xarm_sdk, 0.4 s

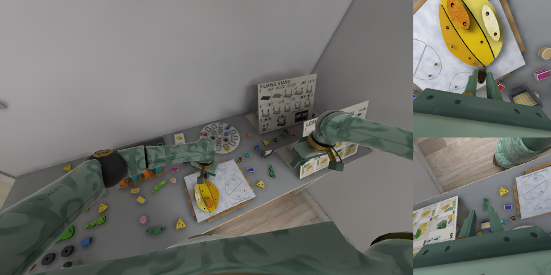R 327 -400 192, 0 -1 -100, -13 99 -1, 28. L 394 -45 52, 0 0 -100, 53 85 0, 19. Base. Head -8 50. Camera 113 -11 667, 64 -9 -77, -14 -99 0
right.set_servo_cartesian([327.4, -400.3, 191.7, -179.7, 0.0, -172.3])
right.set_gripper_position(213)
left.set_servo_cartesian([393.8, -45.2, 52.0, -180.0, -0.1, 147.7])
left.set_gripper_position(148)
base.move(0.0, 0.0, 0.0)
head.move(-8.1, 50.1)

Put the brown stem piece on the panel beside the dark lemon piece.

right.set_servo_cartesian([327.3, -400.1, 191.8, -179.7, 0.0, -172.3])
left.set_servo_cartesian([392.0, -44.9, 46.3, -180.0, -0.1, 148.2])
left.set_gripper_position(59)
base.move(0.0, 0.2, 0.0)
